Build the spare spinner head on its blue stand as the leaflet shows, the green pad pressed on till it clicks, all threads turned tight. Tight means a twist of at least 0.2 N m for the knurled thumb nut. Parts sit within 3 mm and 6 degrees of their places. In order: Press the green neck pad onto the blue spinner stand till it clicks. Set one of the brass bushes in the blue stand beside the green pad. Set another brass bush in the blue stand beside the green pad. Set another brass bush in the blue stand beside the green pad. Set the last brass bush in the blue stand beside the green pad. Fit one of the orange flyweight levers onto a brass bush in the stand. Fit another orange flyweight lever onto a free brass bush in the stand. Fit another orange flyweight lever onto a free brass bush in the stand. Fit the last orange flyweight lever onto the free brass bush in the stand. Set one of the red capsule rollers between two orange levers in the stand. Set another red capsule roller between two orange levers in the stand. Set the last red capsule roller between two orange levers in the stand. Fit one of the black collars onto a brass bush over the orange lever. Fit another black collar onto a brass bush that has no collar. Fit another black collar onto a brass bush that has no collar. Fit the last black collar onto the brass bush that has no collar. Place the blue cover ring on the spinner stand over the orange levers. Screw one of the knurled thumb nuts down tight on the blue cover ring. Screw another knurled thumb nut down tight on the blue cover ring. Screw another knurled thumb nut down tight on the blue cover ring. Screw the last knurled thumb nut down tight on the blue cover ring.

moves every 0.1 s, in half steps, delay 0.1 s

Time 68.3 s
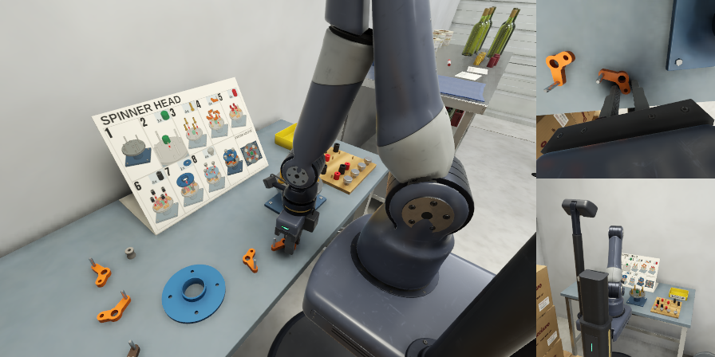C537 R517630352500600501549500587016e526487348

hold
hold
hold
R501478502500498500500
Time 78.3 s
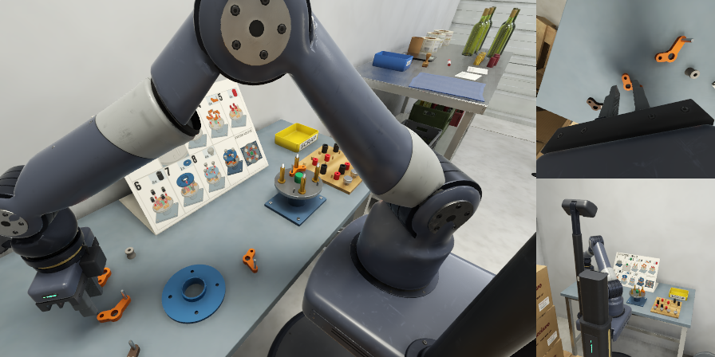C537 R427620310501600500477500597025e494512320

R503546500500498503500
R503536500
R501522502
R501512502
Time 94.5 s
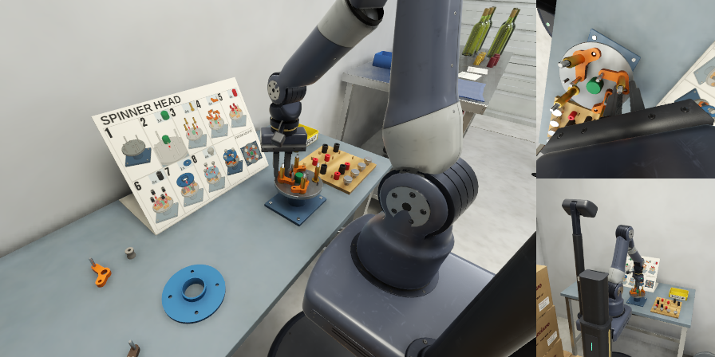C537 R511609396500600497400500491015e543484357

hold
R502500499500500500510
R502500499500500500506
hold
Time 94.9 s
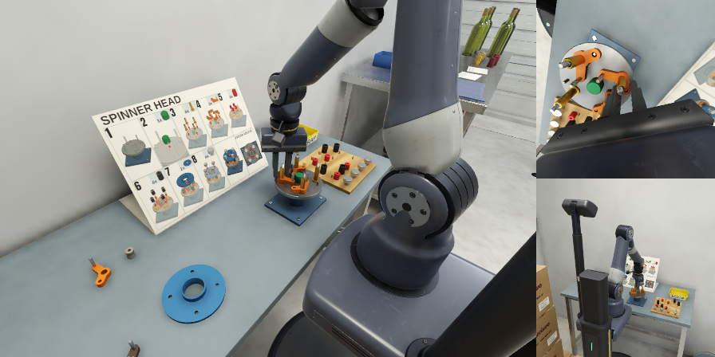C537 R511609396500600497400500491022e543484357

hold
R501486502
R500464500
R497438497
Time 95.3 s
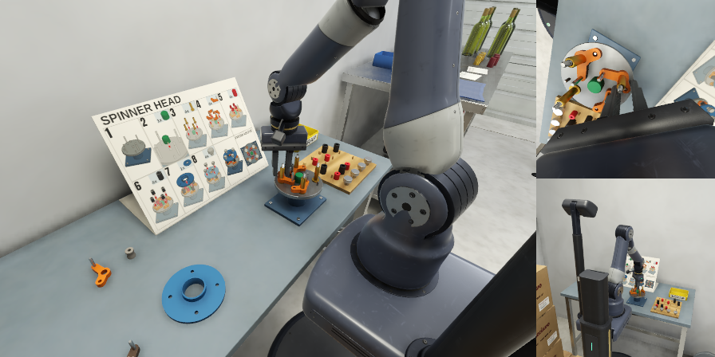C537 R511606396500600497400500491021e545483355

R493416495
R484406487
R469406476
R451430463500500500504
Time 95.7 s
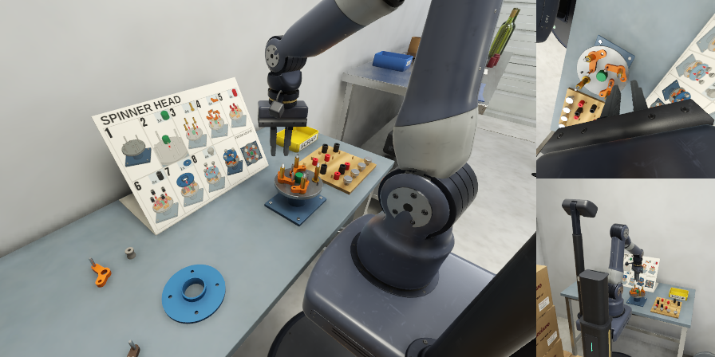C537 R507587393500600497400500491021e553479344

R432460450
R423494442500500500500
R420518439
R420532439
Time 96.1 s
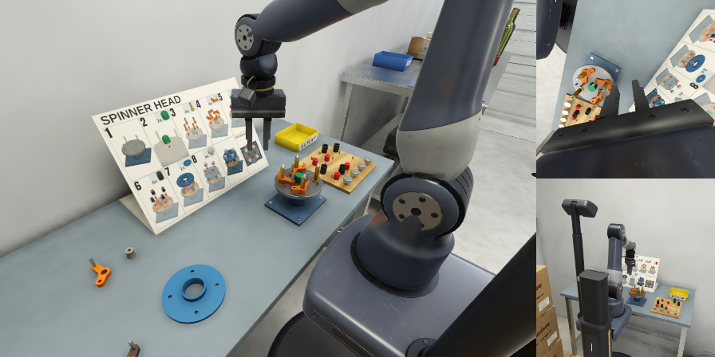C537 R491584381501600498400501491025e549479342

R421536441
R421538441
R421538441501502502500
R421536441
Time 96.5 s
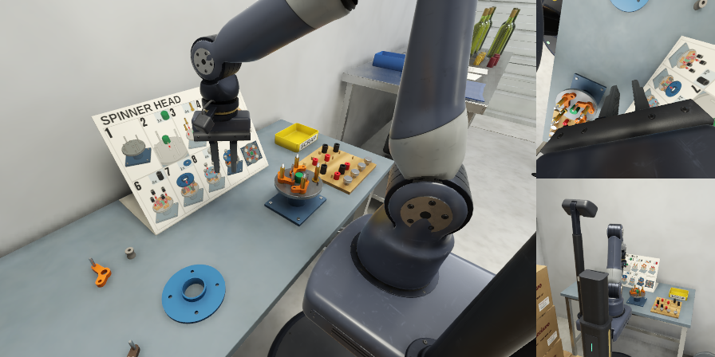C537 R474591369501600498400501492025e536483343

R421536441
R419538440
R421536441
R421536441
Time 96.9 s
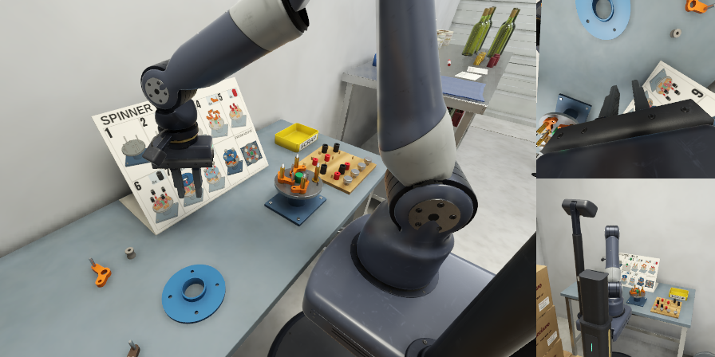C537 R456599356501600499400501492025e521489341

R423534442500500503500
R423534442
R421534441501500502500
R424534444
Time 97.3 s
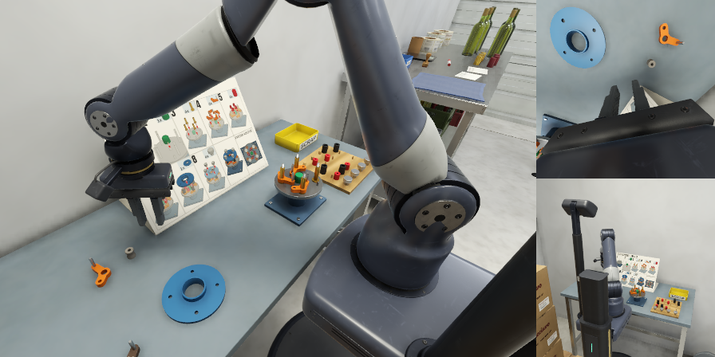C537 R438607343500600500400500492025e506498337

R423534442
R427534444
R435530448
R449526462
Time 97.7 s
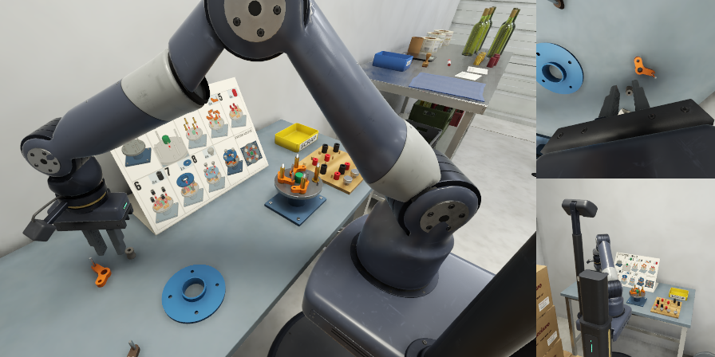C537 R422615331500600500400500492025e494510331

R467524476
R483518486
R495508494
hold
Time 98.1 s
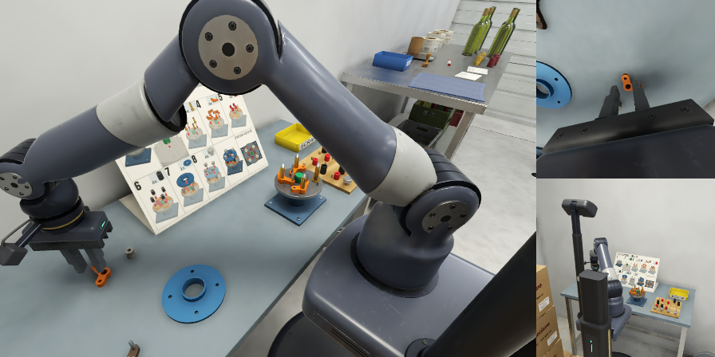C537 R417619327500600500400500492025e489516329

hold
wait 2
R503496503
hold
hold
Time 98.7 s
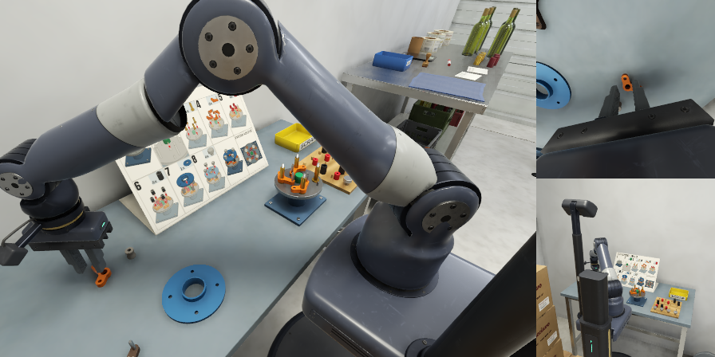C537 R417618328500600500400500492025e490516329

R503498500
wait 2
R503516500
R503534500
R503544500
R503542500501502502500
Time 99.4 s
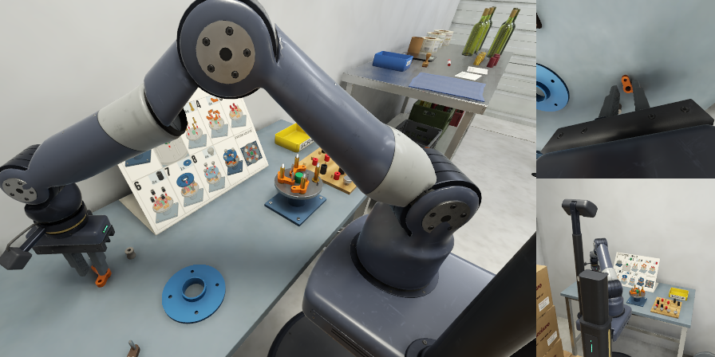C537 R417623328500600500400500492025e488519329

R503534500
R503522500
R503510500
R503500500500500500500
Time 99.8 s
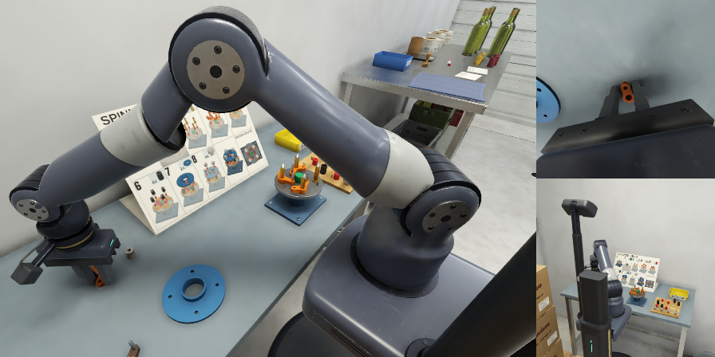C537 R417630328500600500400500493025e486521329

R503498500500500500475
hold
hold
hold
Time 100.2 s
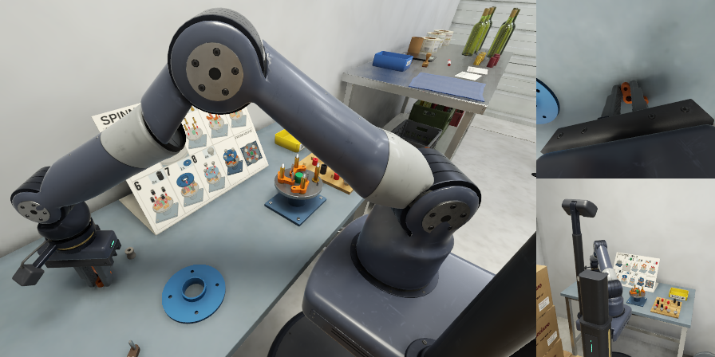C537 R417630328500600500400500493015e486521329

hold
hold
R507476502
R514450507
R533436517
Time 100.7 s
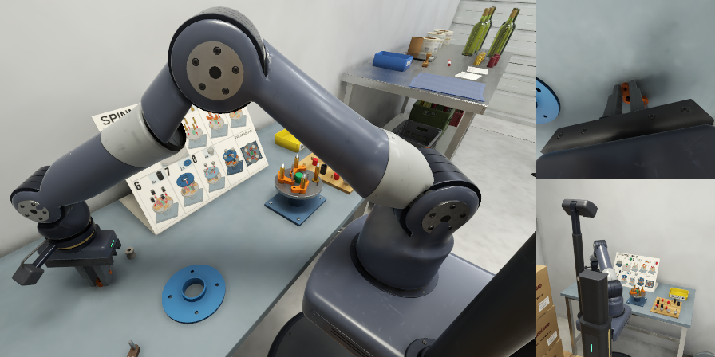C537 R418627328499600500400499493015e488518329

R556434529
R575444539
R586458543
R591468546
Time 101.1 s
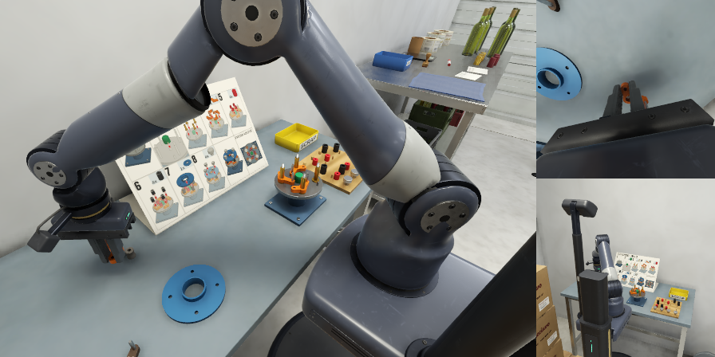C537 R431615334499600500400499493015e501503333

R592474548502498499500
R592478548
R594476549
R594476549
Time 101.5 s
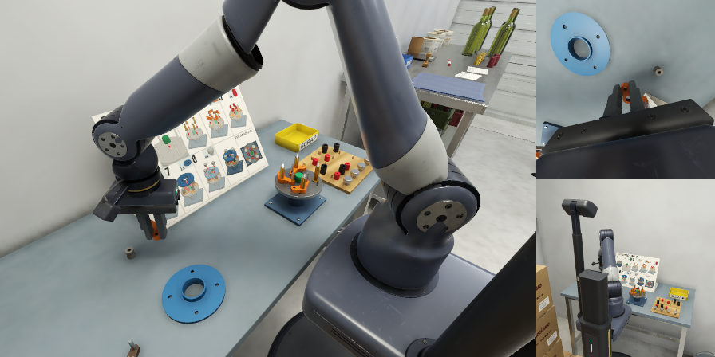C537 R450609344499600500400499492015e515492337

R594478549
R592478548
R592478548
R592478548
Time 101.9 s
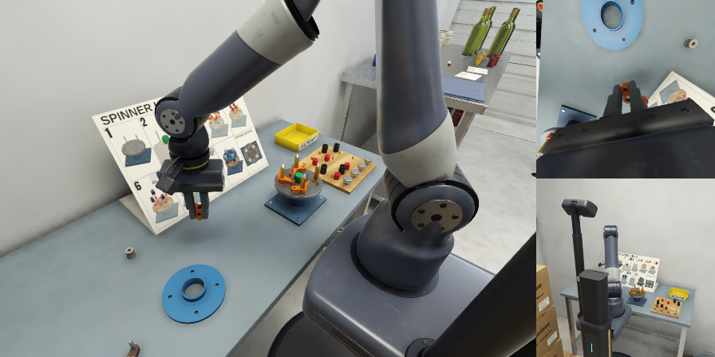C537 R471605355499600500400499492015e530484340

R592478548
R591478549499498498500
R592478551
R591478549
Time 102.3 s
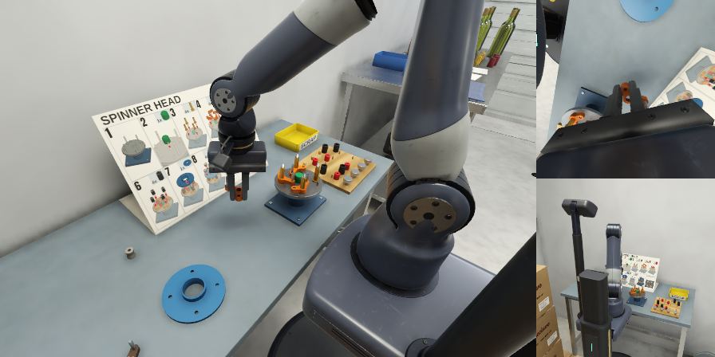C537 R491600365499600499400499492015e546480340

R592478548
R592478551
R593478552502500499500
R591478549
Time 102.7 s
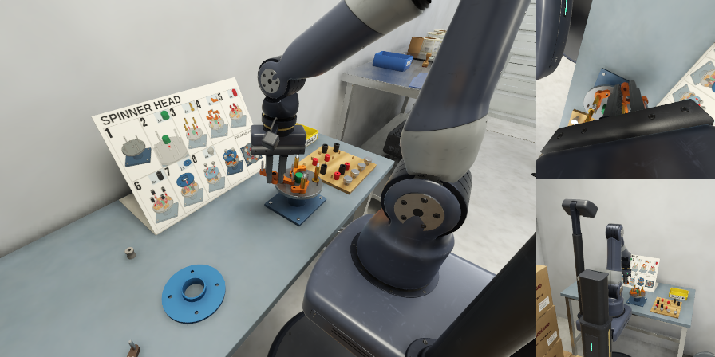C537 R511595375499600499400499492015e559478336

R590478548
R585484546
R573494540
R551506530
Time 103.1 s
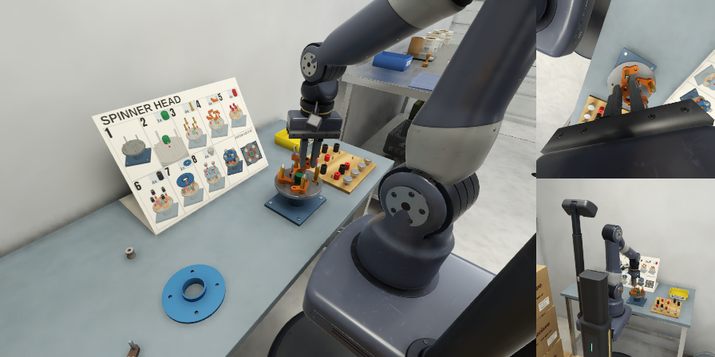C537 R529592384499600500400499492015e564478331

R532516520
R515514511
hold
hold
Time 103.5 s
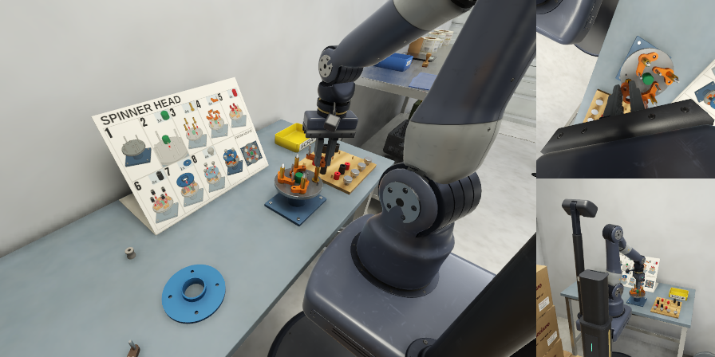C537 R535594388500600500400500492015e563478333

hold
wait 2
R497500500
hold
R500502500
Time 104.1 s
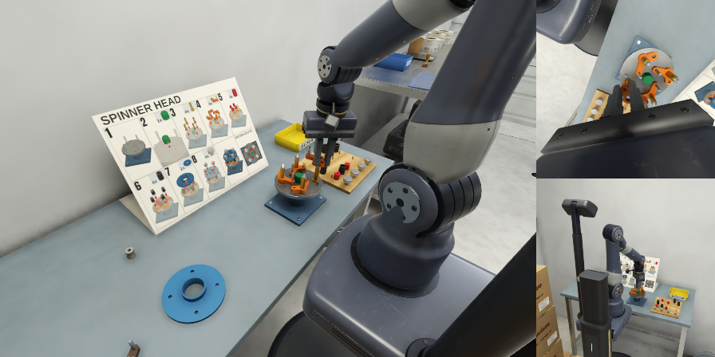C537 R535594388500600500400500492015e563478333

hold
hold
R501510502504500502500
R501522502508502504500
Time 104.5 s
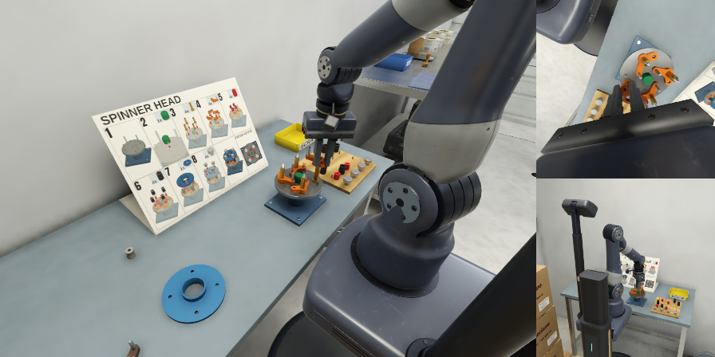C537 R535595388499600501400499491015e563478333

R501524502507502502500
R500518500504500502500
R502514499
R502508499
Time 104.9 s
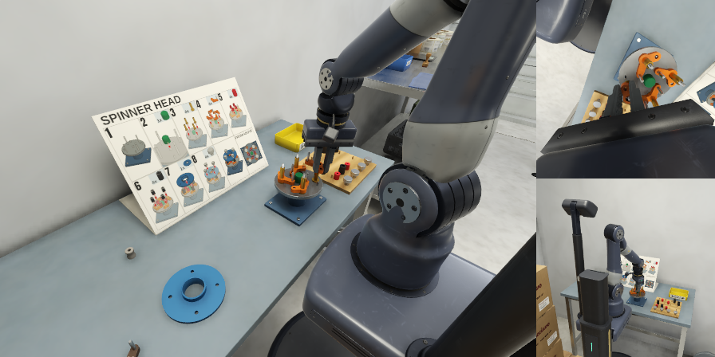C537 R535600388498600505400498492015e562478335

R500504500
R497504503
R498504504
R503504503497500500500
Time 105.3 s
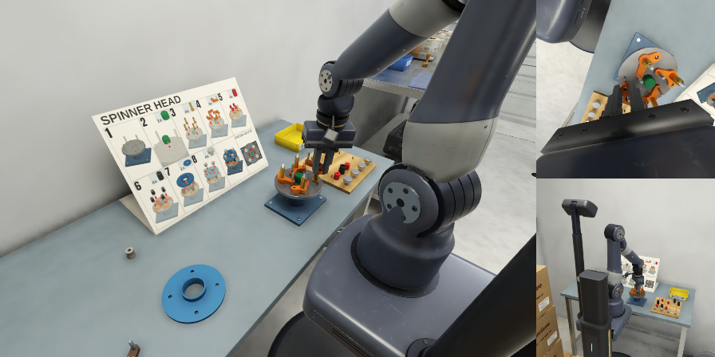C537 R535600388498600504400498492015e561478336

R504500502497500500500
hold
hold
R500522500499500498500
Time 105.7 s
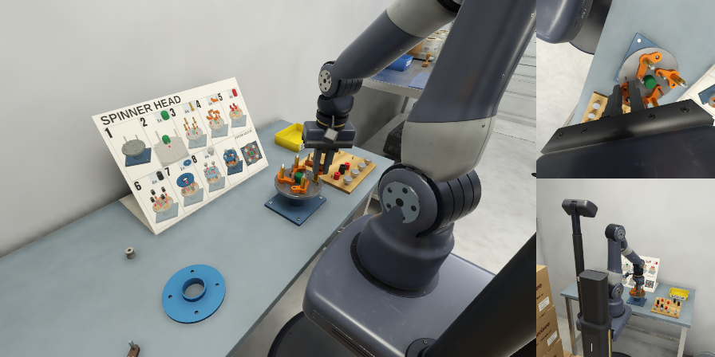C537 R535600388498600503400498492015e561478337

R500544500496500498500
R500546500494500500500
R500532500
R502518499
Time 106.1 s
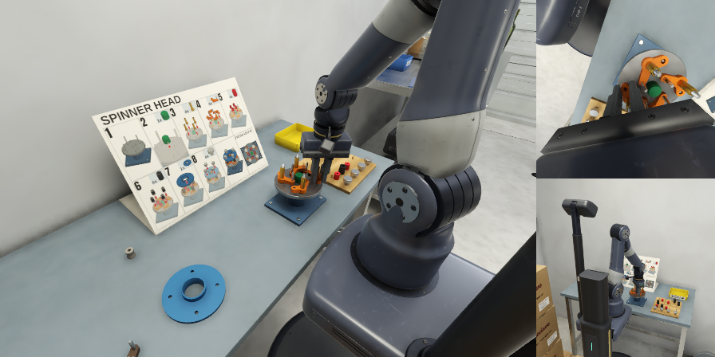C537 R535609388498600500400498492015e556479347

hold
hold
hold
R500500500500500500500
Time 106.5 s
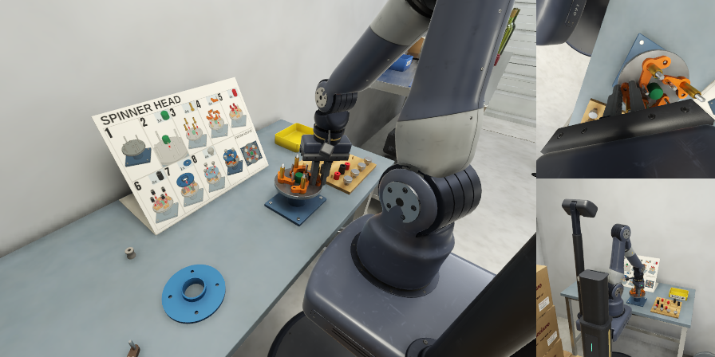C537 R535609388498600501400498492015e556479347

hold
hold
hold
R500500500500500500510
R500500500500500500506
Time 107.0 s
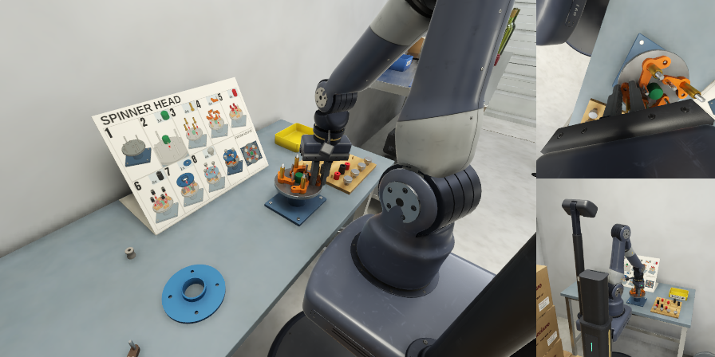C537 R535609388498600501400498492018e556479347

hold
hold
R501490502
R501470502500502500500
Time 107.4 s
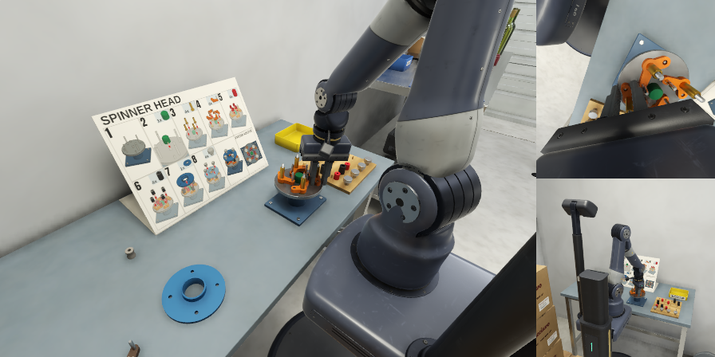C537 R535609388498600501400498492021e556479346

R503448500500508500500
R501426502498518501500
R505418512498526501500
R513428528499530498500
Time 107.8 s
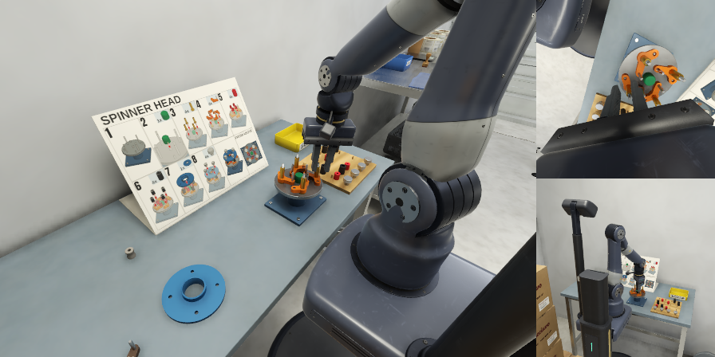C537 R535594389498600501400498504021e563478333

R517456548499532498504
R518506568499532498500
R516544578499530498500
R513558583499530498500
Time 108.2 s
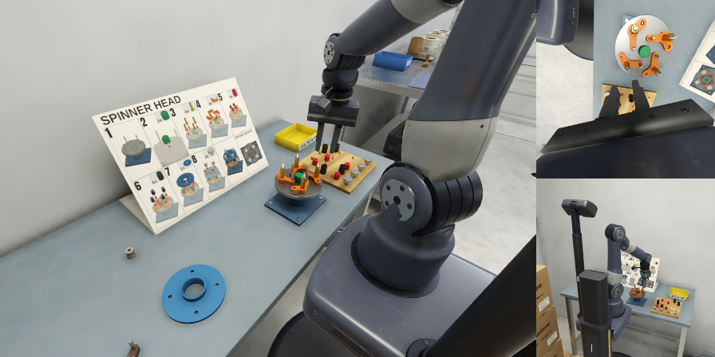C537 R539593402499600500404499527025e560478343

R510556583500532500500
R507556583502532499500
R507556583502530499500
R507556583502530499500
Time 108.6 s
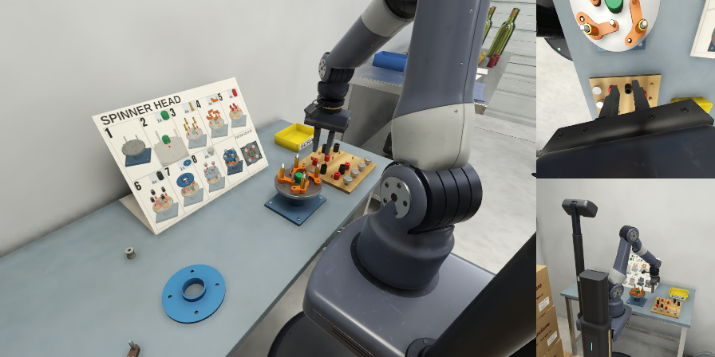C537 R541606420499600499413500549025e555484365

R507554580500530500500
R505548571500528500500
R504540554502522499500
R502534537502514499500
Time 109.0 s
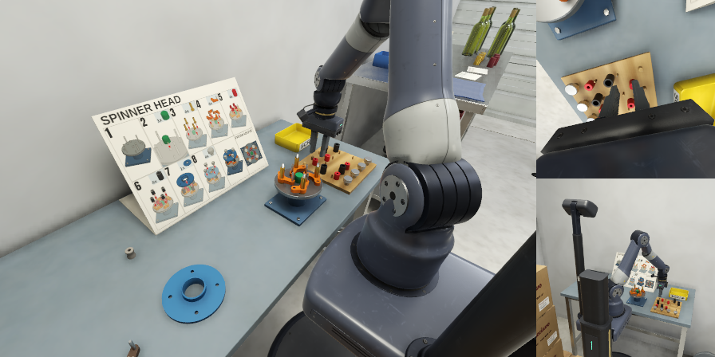C537 R542616435500600499425500566025e553493382

R502526522503508500500
R502512509
hold
R499498498500500500500
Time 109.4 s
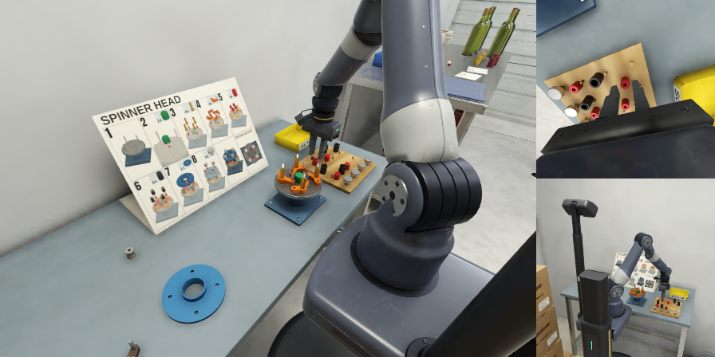C537 R543620438500600500427500568025e553496385

hold
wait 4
R502498496
hold
R502500499
